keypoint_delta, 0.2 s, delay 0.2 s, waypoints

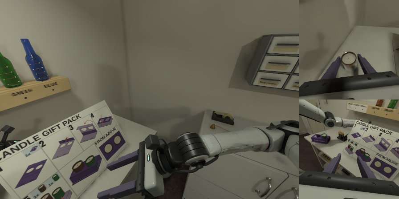R -122 362 180, -87 50 -2, -2 0 100, 65. L -579 496 450, 2 59 81, 100 0 -3, 69. Base. Camera 1361, 0 47 88, 100 0 0

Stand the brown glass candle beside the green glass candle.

R500500499499500502501500502 L500494498479500501520500499 B500500500
